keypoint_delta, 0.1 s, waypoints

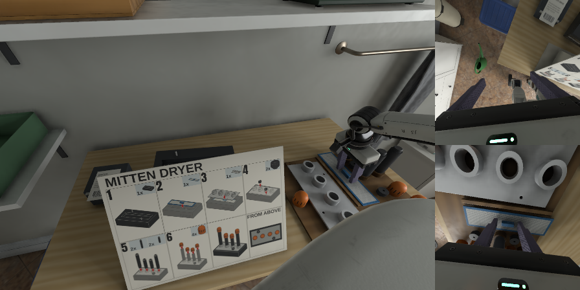R 484 541 445, 28 96 6, -21 0 98, 57. L -385 294 42, 0 100 0, 73 0 69, 128. Base. Head -32 42. Camera 570, 0 67 74, 100 0 0

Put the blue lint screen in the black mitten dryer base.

R501503500499501500499500500 L501499500501500499498500502 B500500500
